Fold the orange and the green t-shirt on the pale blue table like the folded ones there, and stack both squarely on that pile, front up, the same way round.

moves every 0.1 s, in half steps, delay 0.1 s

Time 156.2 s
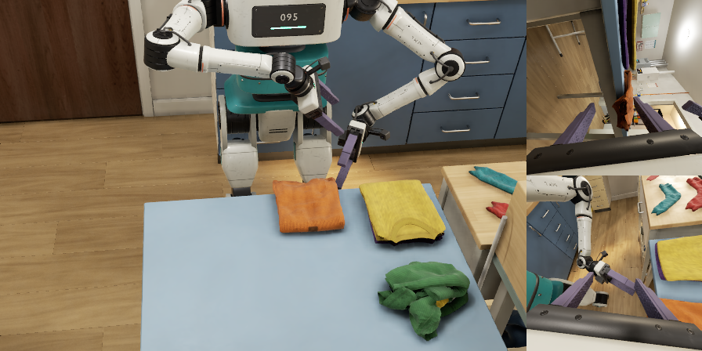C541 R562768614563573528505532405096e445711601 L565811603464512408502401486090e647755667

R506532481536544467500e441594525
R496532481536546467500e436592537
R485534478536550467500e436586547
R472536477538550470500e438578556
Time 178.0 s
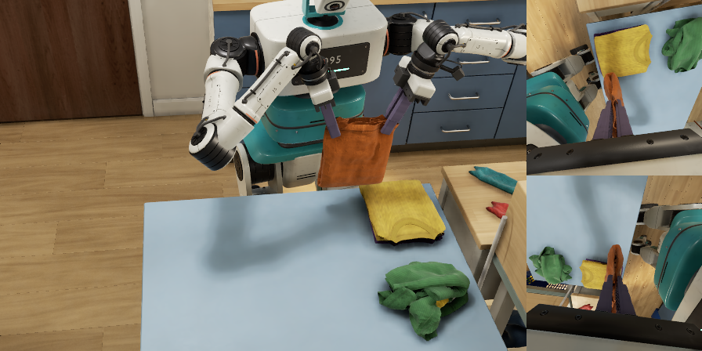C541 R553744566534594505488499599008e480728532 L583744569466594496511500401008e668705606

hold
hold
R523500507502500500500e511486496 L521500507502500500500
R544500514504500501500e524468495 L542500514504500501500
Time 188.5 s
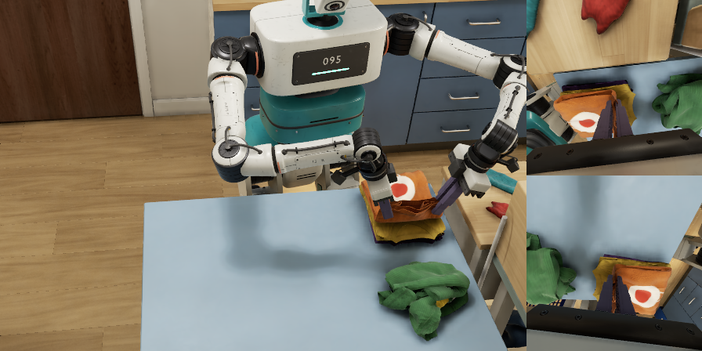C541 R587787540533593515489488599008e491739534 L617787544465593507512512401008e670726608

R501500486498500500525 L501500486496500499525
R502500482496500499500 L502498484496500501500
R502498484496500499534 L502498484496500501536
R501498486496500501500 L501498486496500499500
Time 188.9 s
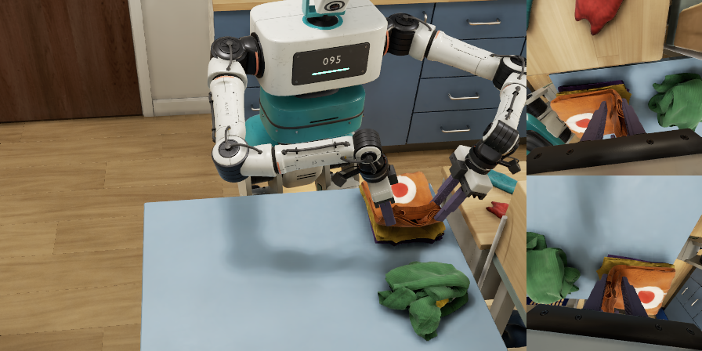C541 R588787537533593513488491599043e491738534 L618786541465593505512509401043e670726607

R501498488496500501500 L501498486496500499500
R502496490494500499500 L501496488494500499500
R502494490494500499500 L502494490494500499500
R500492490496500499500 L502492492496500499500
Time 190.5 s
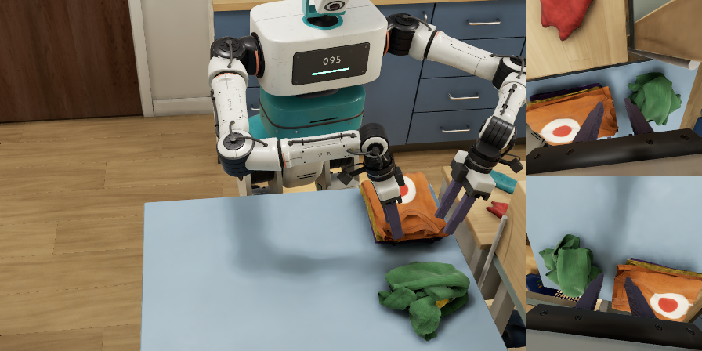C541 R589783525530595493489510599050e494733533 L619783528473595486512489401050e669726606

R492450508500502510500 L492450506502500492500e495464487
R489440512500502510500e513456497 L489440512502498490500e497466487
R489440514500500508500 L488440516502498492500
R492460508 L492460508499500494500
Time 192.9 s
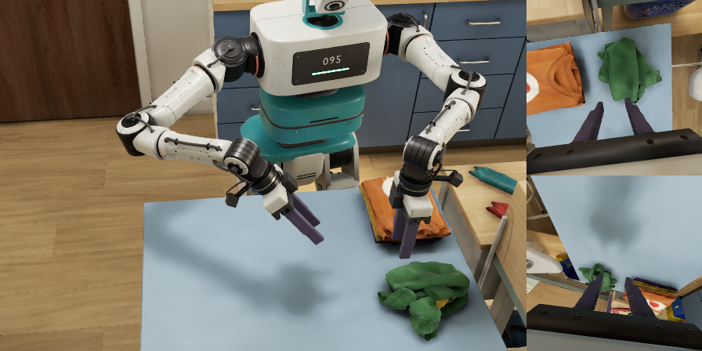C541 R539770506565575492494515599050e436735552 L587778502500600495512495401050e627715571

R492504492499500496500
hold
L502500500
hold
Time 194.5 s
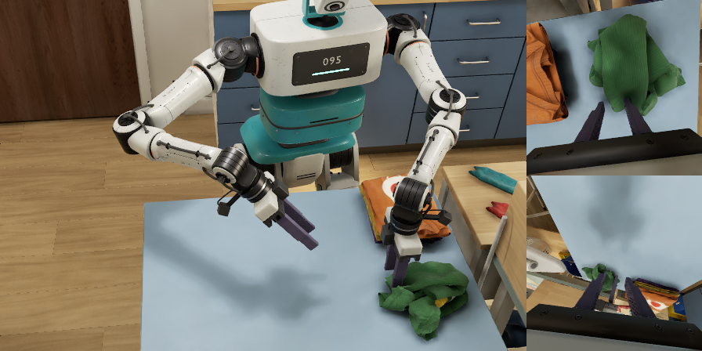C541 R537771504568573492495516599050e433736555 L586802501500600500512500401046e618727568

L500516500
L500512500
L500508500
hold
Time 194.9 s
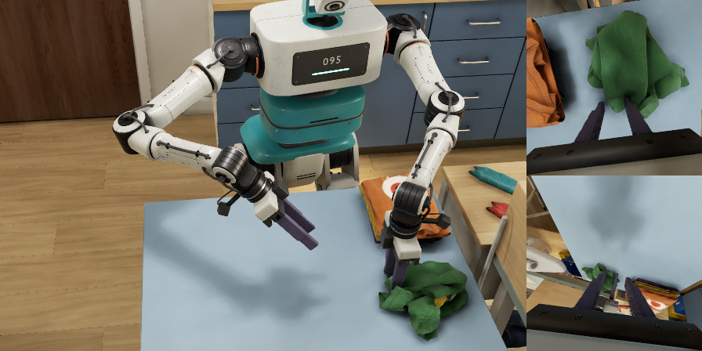C541 R537771504568573492495516599050e433736555 L586804500500600500512499401046e617728568

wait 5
L500508502
L500510500502500500496
L500510500
L500510500502500502492
hold
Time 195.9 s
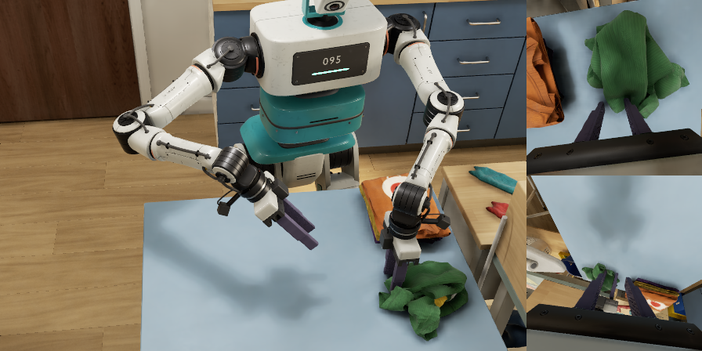C541 R537771504568573492495516599050e433736555 L586804500501600500512499401046e617728568

L500510498502500500488
hold
L500510502502500500496
L500510500
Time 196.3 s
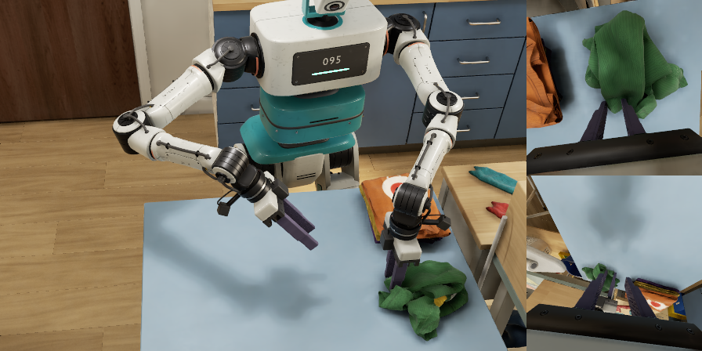C541 R537771504568573492495516599050e433736555 L586804499500600499512499401034e616728568

L500510502502500500496
L500510502
L500510502502500500496
L500510500
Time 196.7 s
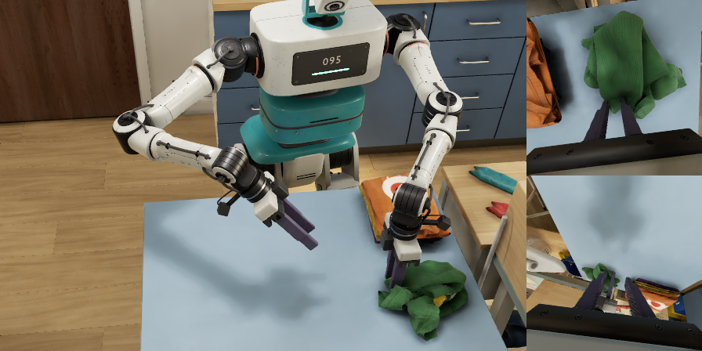C541 R537771504568573492495516599050e433736555 L586804499501600499512499401026e616728568

L500510500504500501495
hold
L502510502502500500495
hold
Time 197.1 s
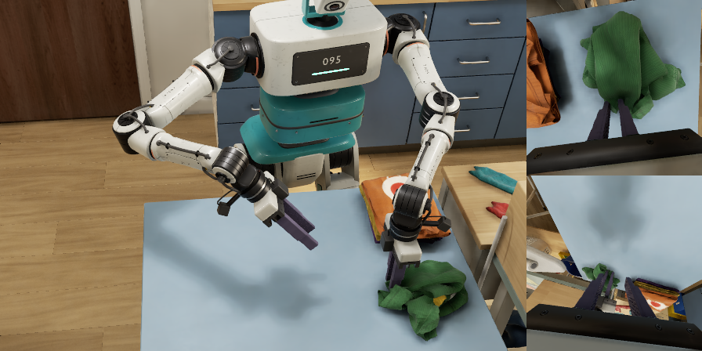C541 R537771504568573492495516599050e433736555 L586804498501600499512499401019e614728568

L502510500502500500492
L500510498502500500492
hold
L502510498
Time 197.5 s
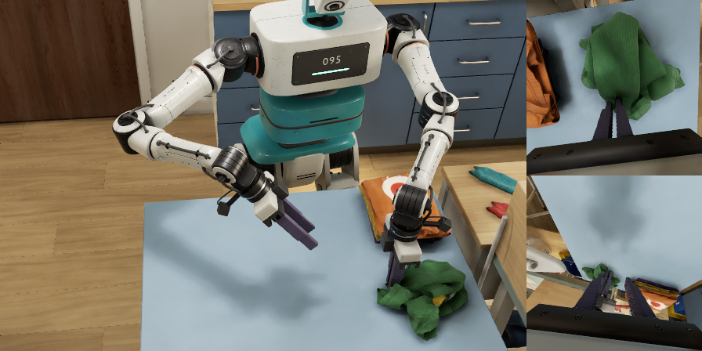C541 R537771504568573492495516599050e433736555 L586804498500600499511499401008e613728568

hold
hold
hold
hold
R475496500498502500500 L502486500498500500500
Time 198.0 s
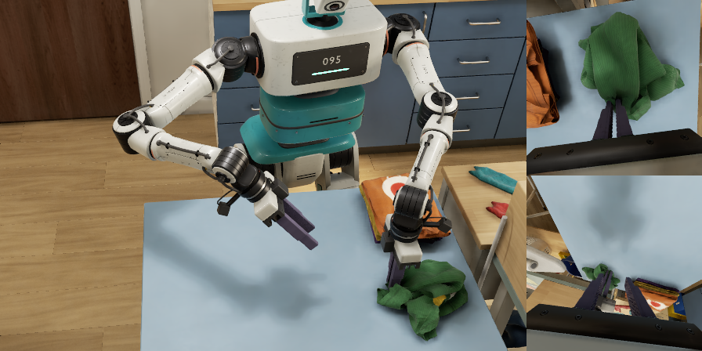C541 R537771504568573492495516599050e433736555 L586804498500600500512500401008e613728568

R446490504495502497500 L500460498494500501500
R435484506493502496500 L500444498492500500500
R439482507495502497500 L500438500494500499500
R443482507495502497500 L500440500494500499500
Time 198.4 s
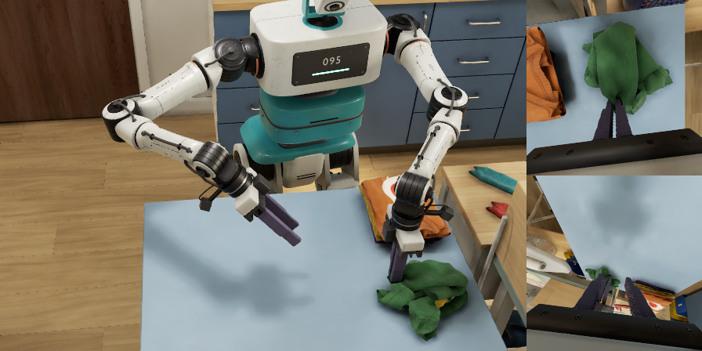C541 R526769505569571488497520598050e426733562 L586795498501600495511495401006e618725568

R445484508495502497500 L498438498494500501500e521462505
R447482508495502497500 L498436500494500501500
R449480509493502496500 L498436500492500498500
R453480510493502496500 L496436501492500498500
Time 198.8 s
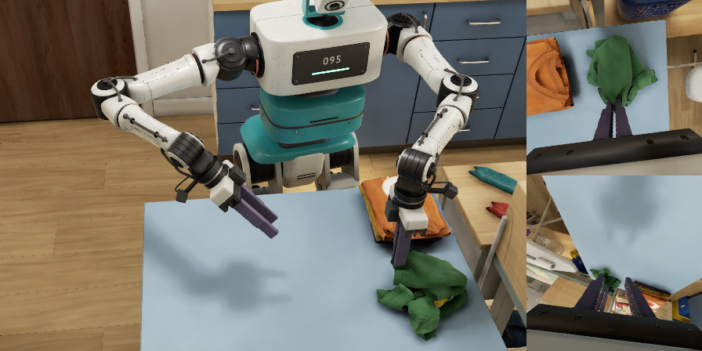C541 R514765507571568483499524597050e418725573 L586781497501599490511490401006e622717569

R455478510495502497500 L498434500494500501500
R457476511493502496500 L496434499491500502500
R458476513491504496500 L491432502489500504500
R458474515489504495500 L485428503487500505500e518462510
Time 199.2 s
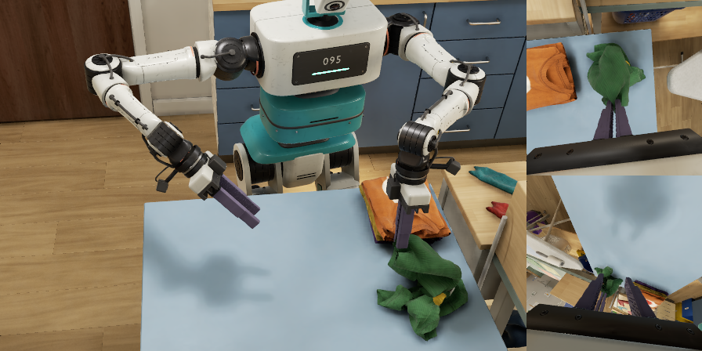C541 R504760509573565478502530595050e413716584 L585767497501599483512483402006e626711571

R458472515489504495500 L479426503487500505500
R458470515489504495500 L477424503487500503500
R461470516491504496500 L472424504487500503500
R463468516491504496500 L468422505487500505500
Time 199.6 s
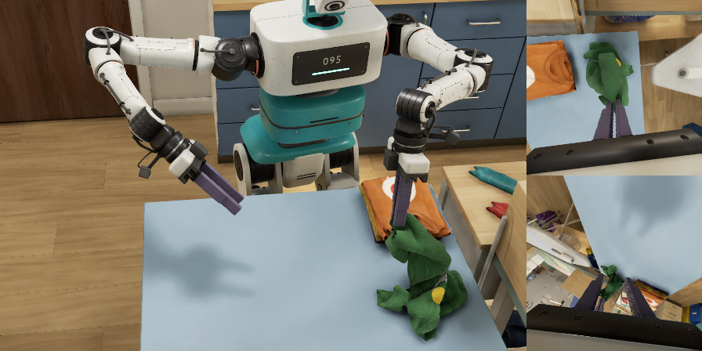C541 R494753512574560470506539592050e410705598 L581750498498596473512473404006e629703573

R465468517489504495500 L466422505487502505500
R472468516489504495500 L466424506488502506500e492462508
R476470517488504497500e499508547 L466424506488500506500e490460510
R482470516488504497500e500518545 L466426506487500505500
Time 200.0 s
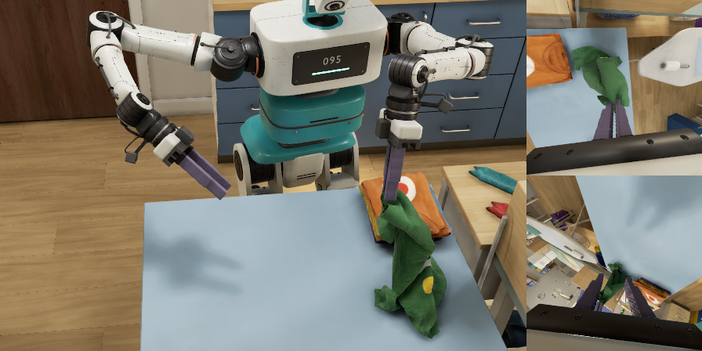C541 R487746516575555462511546588050e411701610 L573733499494593464513465407006e628695575

R488470516491504496500e499524541 L466426506487500505500
R494472515491502496500e500522535 L468426507487500505500
R498474516491502496500e503516531 L470430507487500505500
R499474514493502496500e502518529 L469432509485502505500
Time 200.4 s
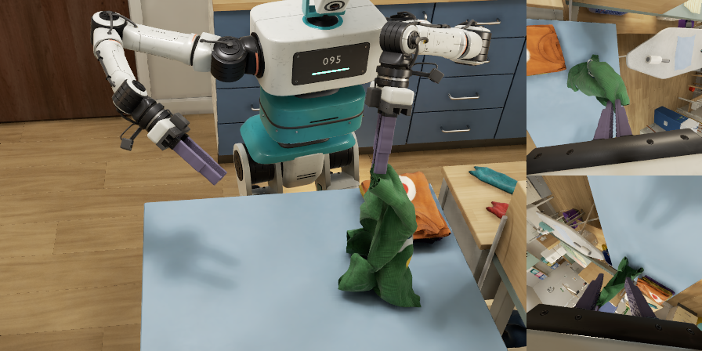C541 R485740519575549456515552584050e410706619 L566716501490588454514456412006e625688577

R499472514493502494500e502522529 L469430509485502505500
R499474514493502494500e502524527 L469430509487500505500
R499474514491502496500e504518528 L467432511487500505500
R499474514491504496500e506516526 L466432513487500505500
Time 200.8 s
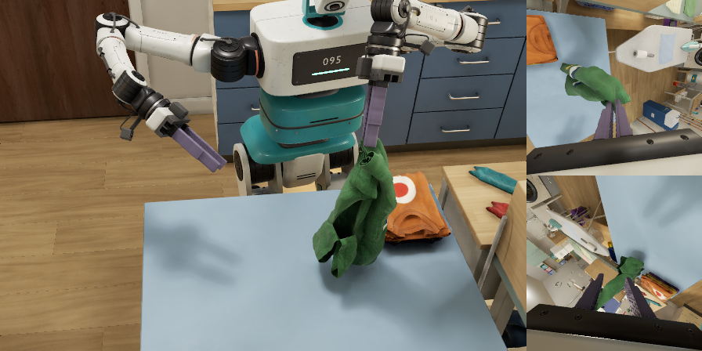C541 R485734522576544452518557580050e411710626 L559701503487583445516447417006e622681579

R499476514493504496500e506516526 L466432513487500505500
R499474512493502496500e505518524 L466432513487502505500
R499474512491502496500e506524520 L464434512487502505500
R499474512491502496500e506524520 L464434514485500505500
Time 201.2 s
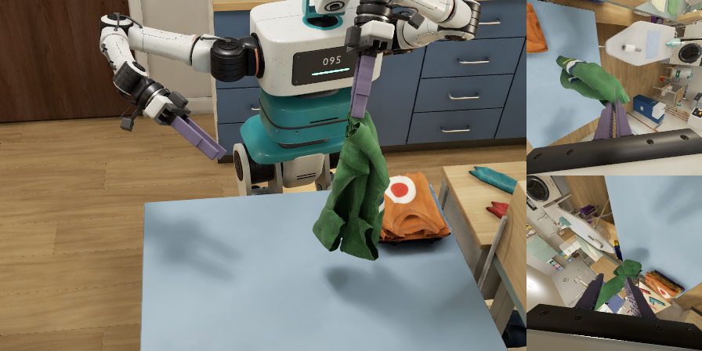C541 R484728525576538447522561576050e412714632 L551686506484576437517439422006e617675582

R497476512493502494500e504526519 L466434515485500505500
R500478510493502494500e505528515 L463436516487500505500
R500478508493502496500e505524515 L466440515487500505500
R499486506494502499500e504518511 L477464509
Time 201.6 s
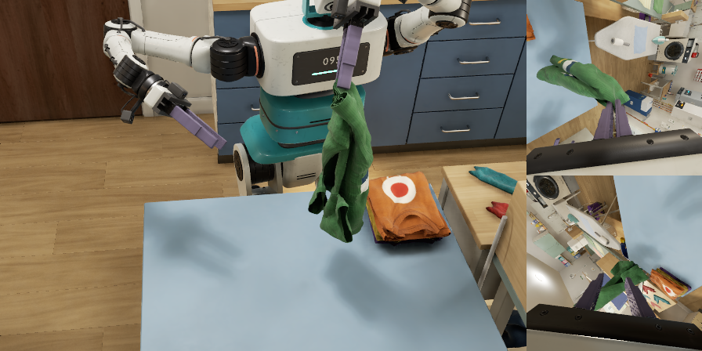C541 R484723528576532443526565572050e413719636 L543672509481568429520432429006e612668586

Re502508502 L493488503
hold
hold
hold
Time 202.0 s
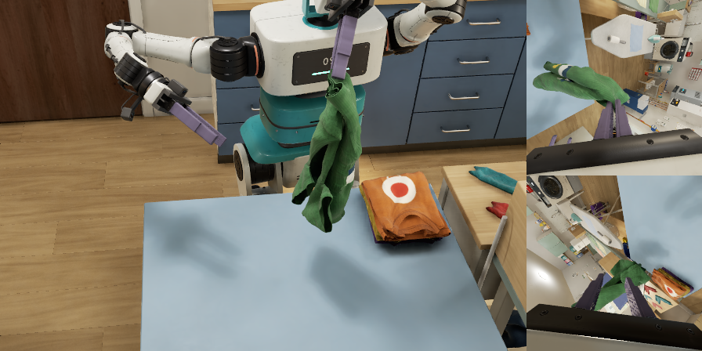C541 R484722528576531442527566570050e414722637 L542669510481566428520431431006e610666587

hold
hold
hold
hold
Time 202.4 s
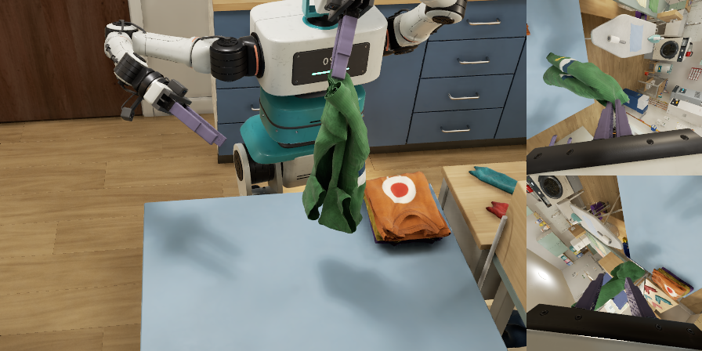C541 R484722528576531442527566570050e414722637 L542669510481566428520431431006e610666587

hold
hold
hold
hold
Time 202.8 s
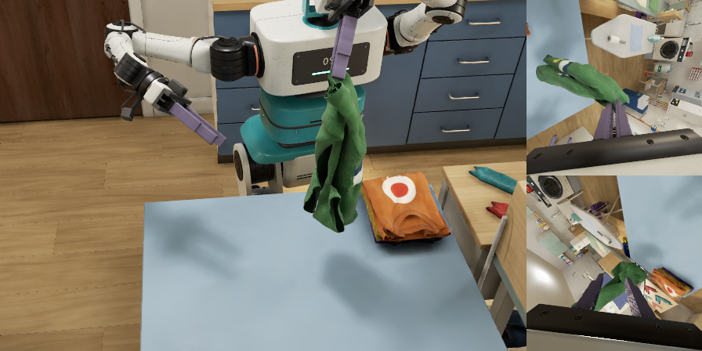C541 R484722528576531442527566570050e414722637 L542669510481566428520431431006e610666587

hold
hold
hold
hold
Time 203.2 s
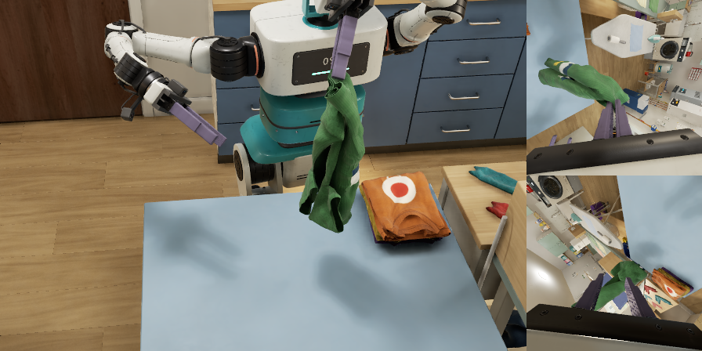C541 R484722528576531442527566570050e414722637 L542669510481566428520431431006e610666587

hold
hold
hold
hold
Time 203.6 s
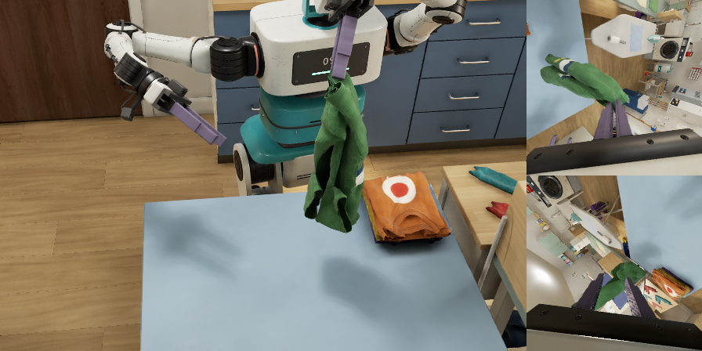C541 R484722528576531442527566570050e414722637 L542669510481566428520431431006e610666587

hold
hold
hold
hold
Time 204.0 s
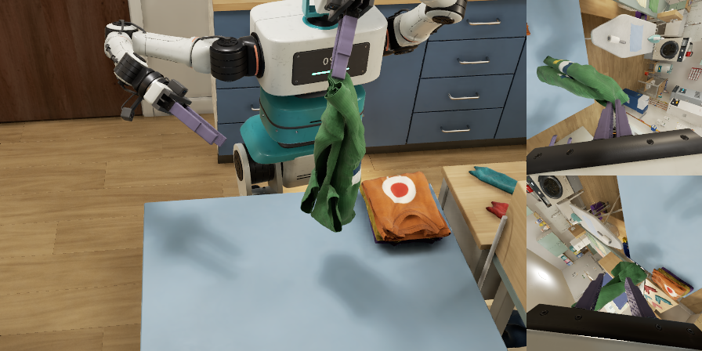C541 R484722528576531442527566570050e414722637 L542669510481566428520431431006e610666587

hold
hold
hold
hold
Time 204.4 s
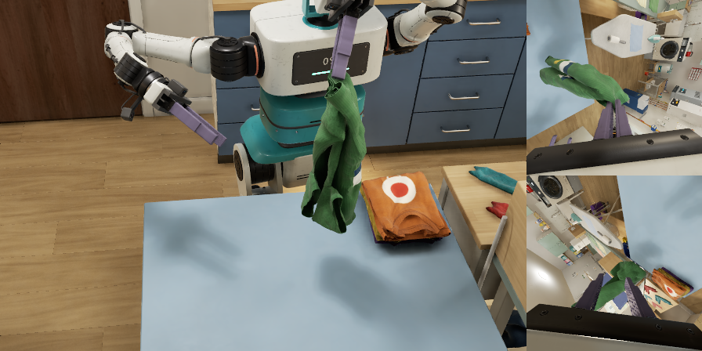C541 R484722528576531442527566570050e414722637 L542669510481566428520431431006e610666587

hold
hold
hold
hold
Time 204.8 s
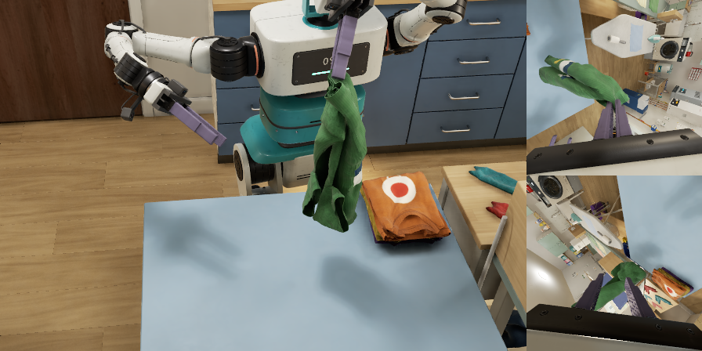C541 R484722528576531442527566570050e414722637 L542669510481566428520431431006e610666587

hold
hold
hold
hold
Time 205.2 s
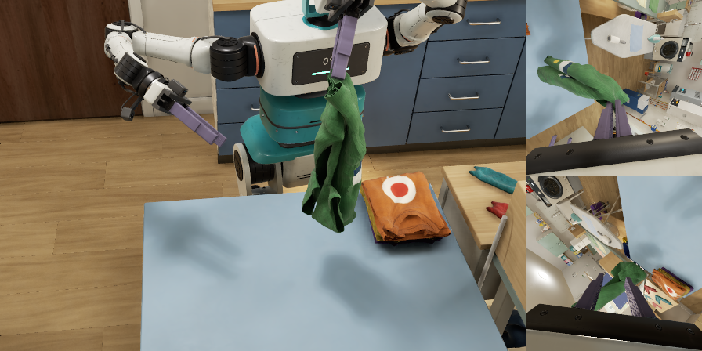C541 R484722528576531442527566570050e414722637 L542669510481566428520431431006e610666587

hold
hold
hold
hold
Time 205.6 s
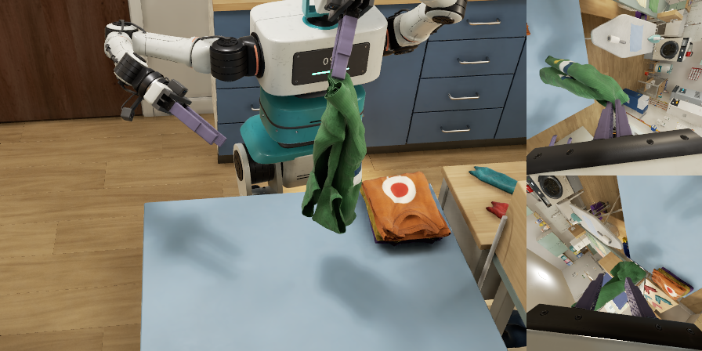C541 R484722528576531442527566570050e414722637 L542669510481566428520431431006e610666587

hold
hold
hold
hold
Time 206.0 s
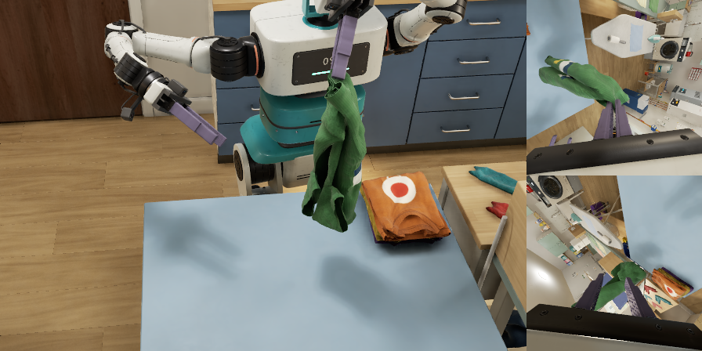C541 R484722528576531442527566570050e414722637 L542669510481566428520431431006e610666587

hold
hold
hold
hold
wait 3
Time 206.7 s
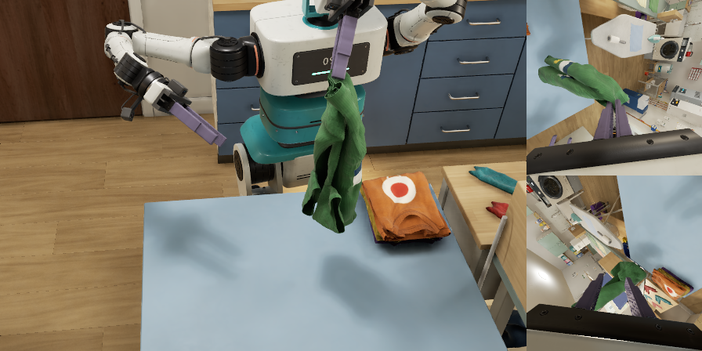C541 R484722528576531442527566570050e414722637 L542669510481566428520431431006e610666587

hold
hold
hold
hold
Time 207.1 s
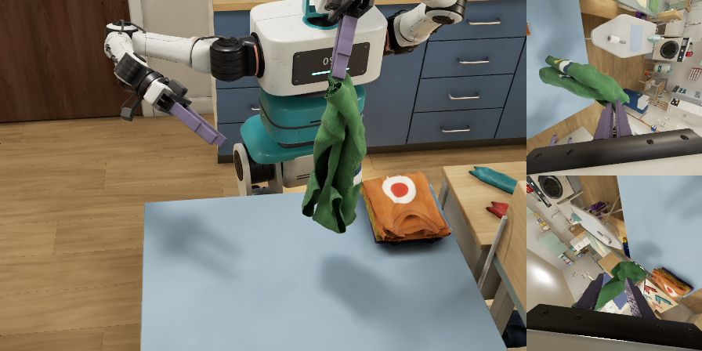C541 R484722528576531442527566570050e414722637 L542669510481566428520431431006e610666587

hold
hold
hold
hold
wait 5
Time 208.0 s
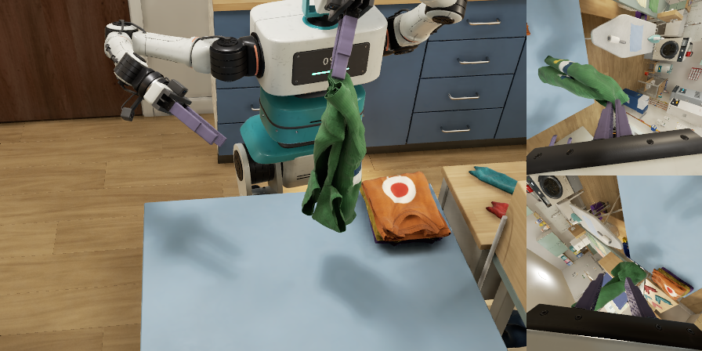C541 R484722528576531442527566570050e414722637 L542669510481566428520431431006e610666587

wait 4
L502498500
B500500498
R498500502 L504500501 B500500497
R495500503500502500500 B500500496
R495500503 L506500499500498500500 B500500495
R496500501 L508498500 B500500493
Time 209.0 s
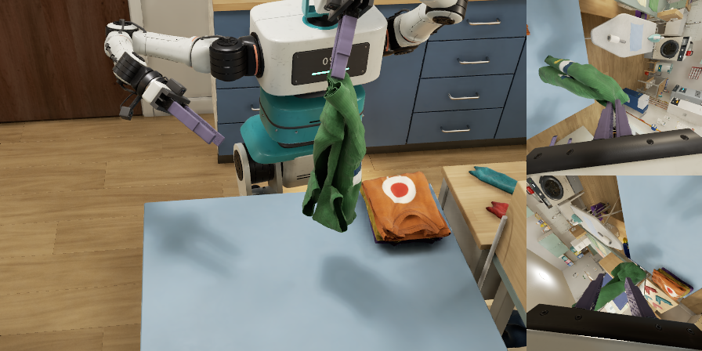C541 R483722529575531441528566570050e414722638 L541669510480566428519431431006e610666586

R496500501 L508498500500498500500 B500500492
L510500500500498500500 B500500492
R498500502500502500500 L513500499498496500500 B500500491
R497500503 L516500500 B500500490
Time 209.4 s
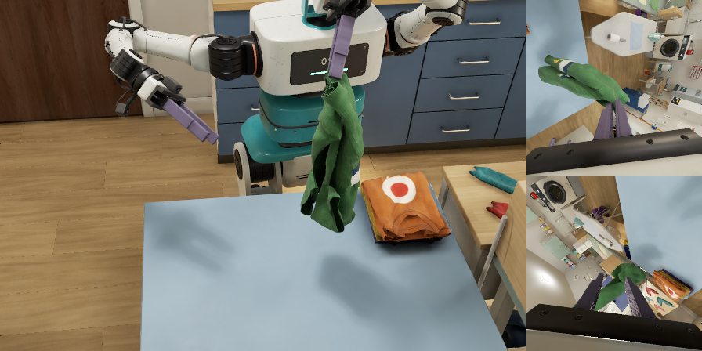C541 R479722531573531439529566569050e414722642 L540669510479566428519431430006e610666585

R495500503 L516500502500496500500 B500500488
R495500503 L518500500 B500500487
L518500500500496500500 B500500487
R498500502500502500500 L522500501500494500500 B500500486
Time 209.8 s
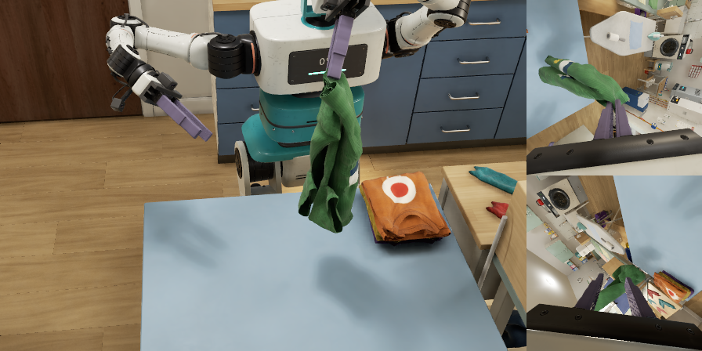C541 R475722534571531436532566568050e415722648 L539669510479566428518430431006e611667583

R498500502 L525500500500494500500 B500500485
R497500503 L525500500500494500500 B500500484
R498500502 L525500500500494500500 B500500483
R498500502 L529500500500494498500 B500500482
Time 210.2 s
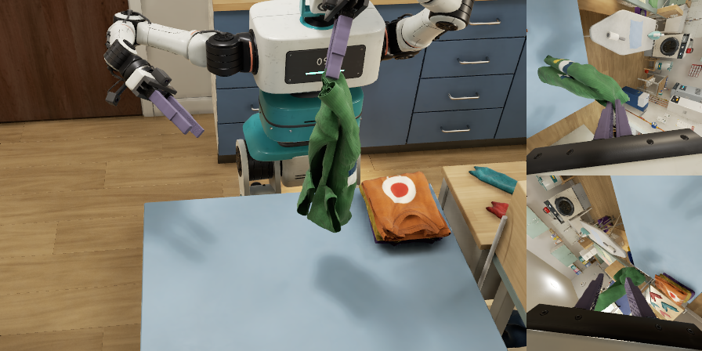C541 R470722537567531432536566566050e416723654 L539669510479566428518430431006e611667580

R498500502 L531500499500494498500 B500500481
R498500502500502500500 L531500499500492500500 B500500481
R498500502 L533500499500492500500 B500500480
R498500502 L535500500500492500500 B500500480
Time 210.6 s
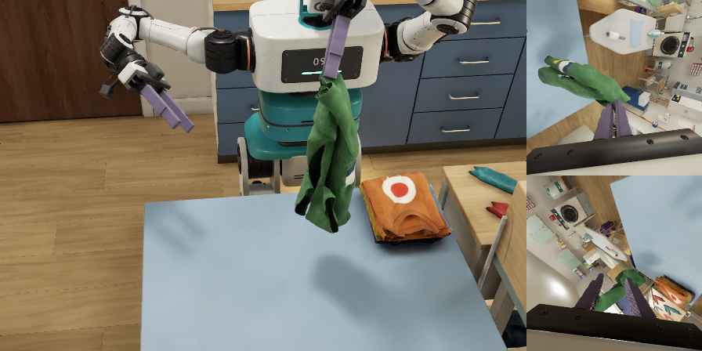C541 R463722542563531428540566563050e418723662 L538669510478566428518430431006e611667576

R498500502 L535500500500492500500e523496507 B500500479
R498500502 L537500500500492500500e524496510 B500500478
L536500502500492500500 B500500478
R500498502 L537498500500492500500 B500500477
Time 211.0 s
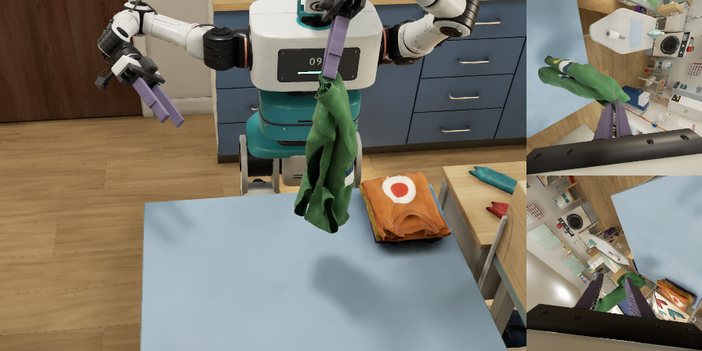C541 R457722547558531424544566561050e420723670 L537669510478566428517430430006e612667573

R500500502 L539498499500490500500 B500500477
R498500502 L541500499500490500500 B500500477
L541500499500492500500 B500500476
R500500502500502500500 L541500499500492498500 B500500476
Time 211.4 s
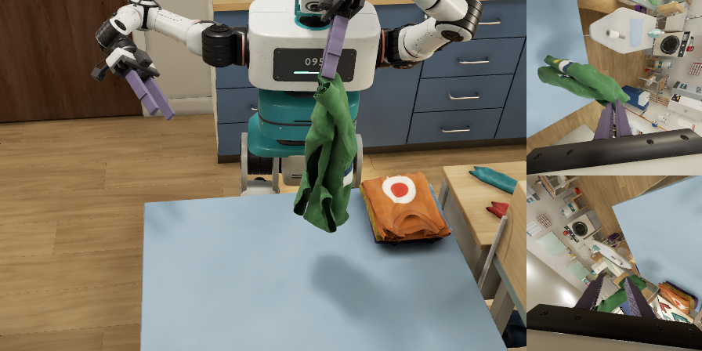C541 R450722554552531420549566557050e423723679 L537669510478566428517430431006e613667569

L541500499500490498500 B500500476
L543498502500490500500 B500500476
L543500500500490500500 B500500475
R500500500 L543500500500490500500 B500500475
